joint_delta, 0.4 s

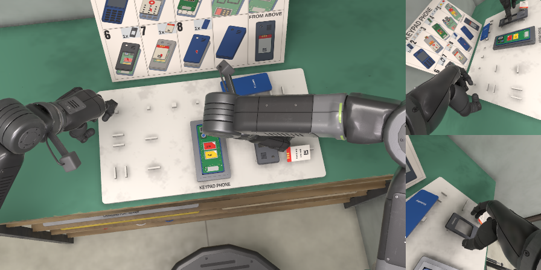R joints 135 12 -123 101 111 -99 163, 456 -127 52, 0 -2 -100, -1 -100 2, 66, tips 15 4 125, 24 86 125, 6 85 126, -10 40 66, -21 39 59. L joints 78 56 -44 106 88 -82 -6, 512 231 84, -1 0 -100, -64 76 1, 13, tips 18 -27 107, 17 -67 108, 7 -43 74, -10 -40 66, -21 -39 59. Torso joints 171. Base. Camera 210 44 892, 30 -3 -95, -13 -99 -1

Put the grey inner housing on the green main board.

R496500498502497504504491t500505499i500496500m500498500r500500500l499500500 L500500500500500500500501t500500500i500500500m500500500r500500500l500499500 B500500500
